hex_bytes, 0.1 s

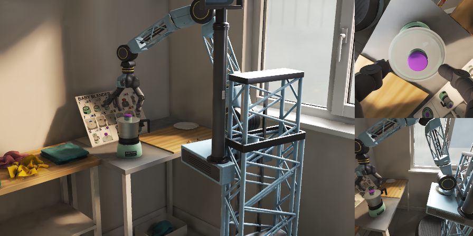R -249 515 2058, -1 100 -4, -97 1 23, 75, tips 0 -50 176, 30 125 156, 0 49 178, -30 124 157. Base. Camera 776, 0 27 96, 100 0 0

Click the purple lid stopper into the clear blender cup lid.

84D71A74C8127D08035C58007D380180080080080082F801800800800800800800
